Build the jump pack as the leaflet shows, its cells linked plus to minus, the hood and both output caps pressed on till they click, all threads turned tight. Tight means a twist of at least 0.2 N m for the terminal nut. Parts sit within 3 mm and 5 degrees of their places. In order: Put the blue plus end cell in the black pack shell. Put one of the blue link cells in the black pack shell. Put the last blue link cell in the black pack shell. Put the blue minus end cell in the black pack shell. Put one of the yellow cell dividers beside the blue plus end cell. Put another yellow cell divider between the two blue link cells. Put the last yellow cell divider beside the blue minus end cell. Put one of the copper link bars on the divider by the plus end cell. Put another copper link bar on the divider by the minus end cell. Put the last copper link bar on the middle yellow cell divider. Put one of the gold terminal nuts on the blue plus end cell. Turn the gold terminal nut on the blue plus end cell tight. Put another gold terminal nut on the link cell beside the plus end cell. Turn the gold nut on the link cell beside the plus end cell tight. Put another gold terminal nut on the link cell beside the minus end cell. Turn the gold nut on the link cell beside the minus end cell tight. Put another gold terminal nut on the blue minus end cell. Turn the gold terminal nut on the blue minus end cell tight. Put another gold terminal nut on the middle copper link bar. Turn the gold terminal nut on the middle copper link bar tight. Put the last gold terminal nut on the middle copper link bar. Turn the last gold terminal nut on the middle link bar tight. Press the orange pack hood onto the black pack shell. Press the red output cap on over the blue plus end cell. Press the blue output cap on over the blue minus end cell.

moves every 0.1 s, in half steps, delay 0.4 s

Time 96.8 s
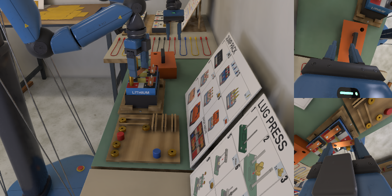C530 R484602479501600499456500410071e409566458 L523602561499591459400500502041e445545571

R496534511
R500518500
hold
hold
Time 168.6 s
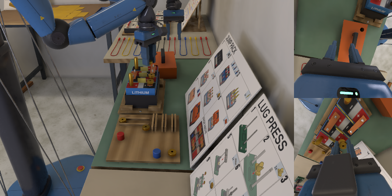C530 R494601493500600499562501578025e422561466 L523602562499591459400500502041e445545571

hold
R500498500500500500500
R500500500
R500504500
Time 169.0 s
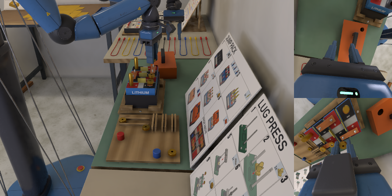C530 R497603501500600499542501591025e424559469 L523603562499591459400500502041e445545571

R500518500
R498532500
R498534500
R498526500500500500500
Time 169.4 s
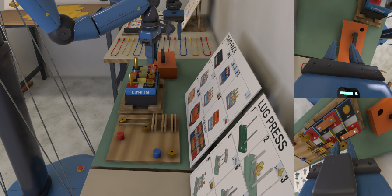C530 R496603500501600500541500591025e424559469 L523602561499591459400500502041e445545571

R500518500
R500514500
R500510500
R500508500
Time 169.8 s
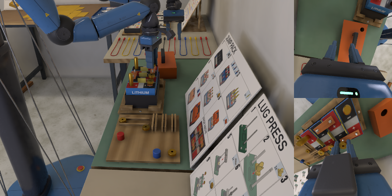C530 R496609501500600500542500591025e423559469 L523602561499591459400500502041e445545571

R500504500
hold
hold
hold
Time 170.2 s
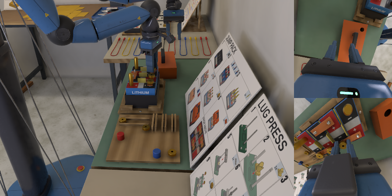C530 R496613501500600500542500591025e423559469 L523602562499591459400500502041e445545571

R500502500500544500500
R500502500500588500500
R500502500500604500500
R500502500500606500500
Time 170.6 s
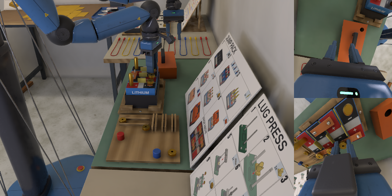C530 R496613500500600500542500591025e423559469 L523602561499591459400500502041e445545571

R500502500500606500500
R500502500500604500500
R500502500500604500500
R500502500500606500500
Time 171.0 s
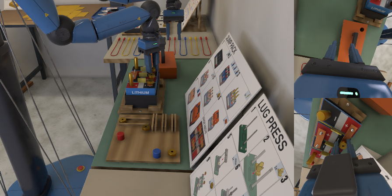C530 R496613501500600500587500550025e423559469 L523602561499591459400500502041e445545571

R500502500500606500500
R500502500500606500500
R500502498500606500500
R500502498500606500500
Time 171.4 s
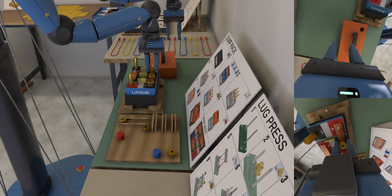C530 R497613501500600500596500474025e423559469 L523602561499591459400500502041e445545571

R500502498500606500500
R498502498500606500500
R498502500500606500500
R498502500500604500500
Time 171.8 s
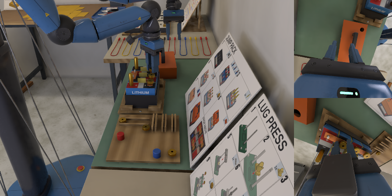C530 R497613500500600500549500413025e424559469 L523602561499591459400500502041e445545571

R498502500500604500500
R498502500500604500500
R498502500500604500500
R498502500500604500500
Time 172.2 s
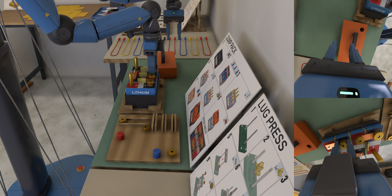C530 R497613500500600500471500404025e424559469 L523602561499591459400500502041e445545571

R498502500500604500500
R498502500500604500500
R498502500500606500500
R498502500500606500500 L500500500
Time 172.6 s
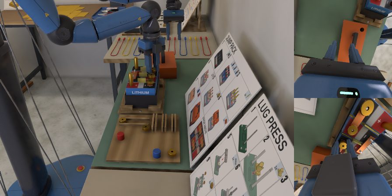C530 R497613500500600500412500453025e424559469 L523602561499591459400500502041e445545571

R498502500500604500500
R498502500500596500510
R498502500500560500508
R500502500500522500500
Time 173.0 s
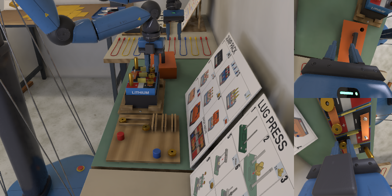C530 R496613500500600500405500530025e423559469 L523602561499591459400500502041e445545571

hold
R500500500500492500500
R500498500500454500500
R500498500500414500500
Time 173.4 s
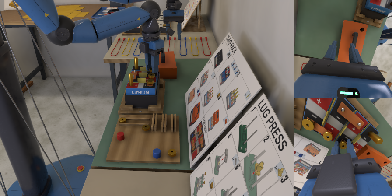C530 R496613500500600500435500576025e423559468 L523602561499591459400500502041e445545571

R500500500500396500500
R498500500500394500500
R498498500500394500500
R500498500500394500500
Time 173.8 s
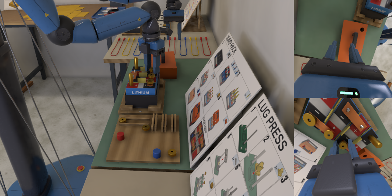C530 R496614500500600500420500560033e423559468 L523603561499591459400500502041e445545571

R500500500500392500500
R500500500500392500500
R500500500500394500500
R500498500500394500500
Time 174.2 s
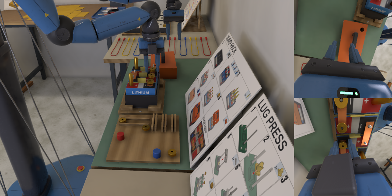C530 R496614500500600500400500493033e423559469 L523602561499591459400500502041e445545571

R500498500500394500500
R500498500500392500500
R500500500500392500500
R500500500500394500500
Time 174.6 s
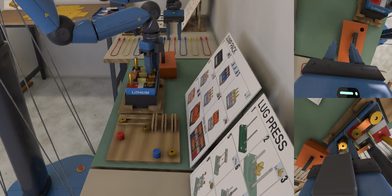C530 R496614500500600500444500417033e423559469 L523603561499591459400500502041e445545571

R500500500500394500500
R500498500500392500500
R498498500498394500500
R498500500498394500500
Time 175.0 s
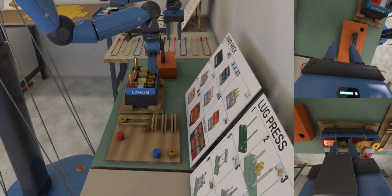C530 R496614500500600500522500403033e423559468 L523603561499591459400500502041e445545571

R500500500500392500500
R500500500500394500500
R500500500500394500500
R498500500500394502500
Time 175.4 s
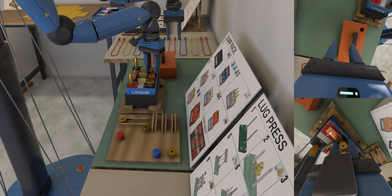C530 R496614500500600499586500449033e423559469 L523603561499591459400500502041e445545571

R500498500500392500500
R500498498500392500500
R498500498500394500500
R500500500500394500500
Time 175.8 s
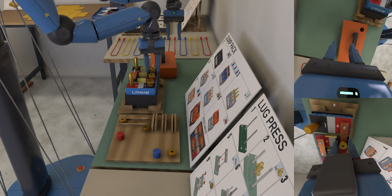C530 R496614500500600500596500528033e423559469 L523603561499591459400500502041e445545571

R500500500500392500500
R500498500500400500480
R498500500500436500500
R498500500500472500500
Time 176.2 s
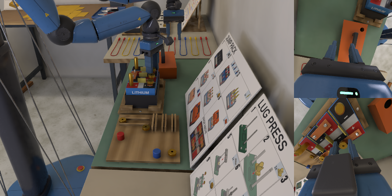C530 R496614500500600500546500589033e423559469 L523603561499591459400500502041e445545571

hold
hold
hold
hold
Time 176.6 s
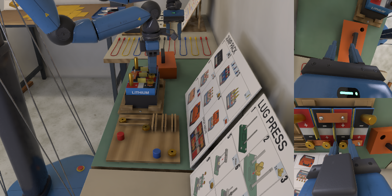C530 R496614500500600499488501599029e423559469 L523603561499591459400500502041e445545571

hold
R500498500500546500500
R500498500500592500500
R500498500500606500500
R500498500500606500500
R500498500500608500500
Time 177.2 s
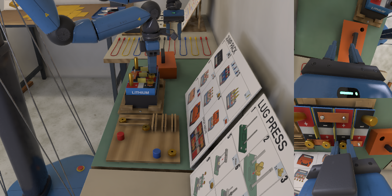C530 R496614500500600499491501600025e423559469 L523603561499591459400500502041e445545571

R500498500500608500500
R500498500500608500500
R500498500500608500500
R500498498500606500500
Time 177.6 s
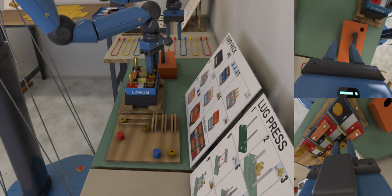C530 R496614500500600500565500576025e423559469 L523603561499591459400500502041e445545571

R500498498498606500500
R500498500498608500500
R498498500500608500500
R498498500500608498500
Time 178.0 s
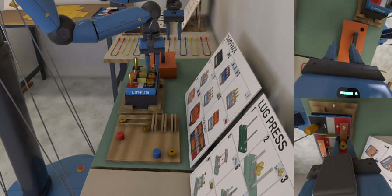C530 R496614501500600500600500504025e424559469 L523603561499591459400500502041e445545571

R498498500500608500500
R498498500500606500500
R498498500500606500500
R498498500500608500500
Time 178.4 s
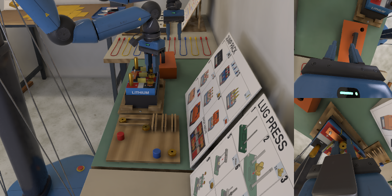C530 R497614500500600500571500430025e424559469 L523603561499591459400500502041e445545571

R498498500500608500500
R498498500500608500500
R498498500500608500500
R498498500500608500500
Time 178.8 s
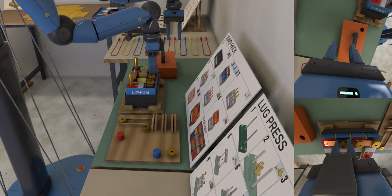C530 R497614500500600500498500400025e423559469 L523603561499591459400500502041e445545571

R498498500500608500500
R500498502500606500500
R500498502500606500500
R500498500500608500500
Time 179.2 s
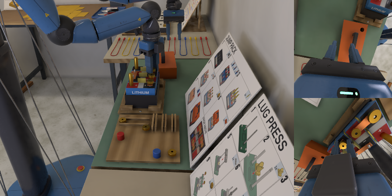C530 R496614500500600500425500433025e423559469 L523603561499591459400500502041e445545571

R500498500500608500500
R500498500498608500500
R500498500498600500510
R500498500500562500509
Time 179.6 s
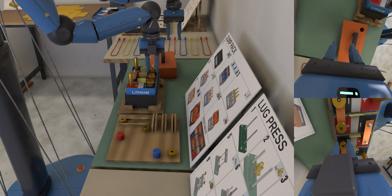C530 R496614500500600500400500508025e424559469 L523602561499591459400500502041e445545571

R500498500500522500500
hold
R498500500500492500500
R498502500500454500500
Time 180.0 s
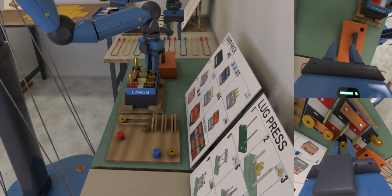C530 R496614500499600500433500574024e424559469 L523603561499591459400500502041e445545571

R498500500500414500500
R500500500500396500500
R500500500500394500500
R500500500500394500500
